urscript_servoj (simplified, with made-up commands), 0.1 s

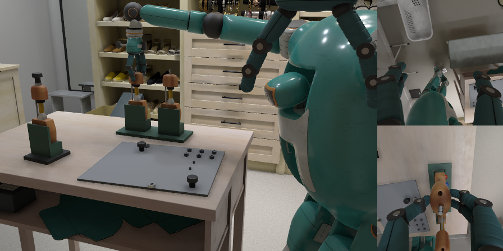R joints 86 73 -62 50 90 -98 112, 545 -524 228, 0 0 -100, -43 -90 0, 33, tips 0 -25 145, 12 25 146, -12 25 146. L joints 107 113 -67 111 -62 111 -7, 301 437 381, -1 0 -100, 82 -58 -1, 126, tips 0 75 145, 12 -74 147, -12 -74 147. Torso joints 474. Base. Camera 485 837 466, -10 -95 -31, -99 10 0
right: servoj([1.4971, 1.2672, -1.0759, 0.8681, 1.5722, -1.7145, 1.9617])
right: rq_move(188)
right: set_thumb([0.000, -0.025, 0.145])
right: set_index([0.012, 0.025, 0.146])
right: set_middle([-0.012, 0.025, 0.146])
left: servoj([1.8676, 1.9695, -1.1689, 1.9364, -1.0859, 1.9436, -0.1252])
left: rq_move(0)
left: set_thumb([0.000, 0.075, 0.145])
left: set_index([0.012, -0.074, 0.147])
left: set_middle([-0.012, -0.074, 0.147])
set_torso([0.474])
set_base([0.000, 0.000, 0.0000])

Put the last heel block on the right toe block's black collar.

right: servoj([1.4976, 1.2671, -1.0761, 0.8671, 1.5722, -1.7147, 1.9611])
right: rq_move(164)
right: set_thumb([0.000, -0.038, 0.150])
right: set_index([0.012, 0.035, 0.149])
right: set_middle([-0.012, 0.040, 0.150])
set_base([0.000, 0.000, -0.0001])
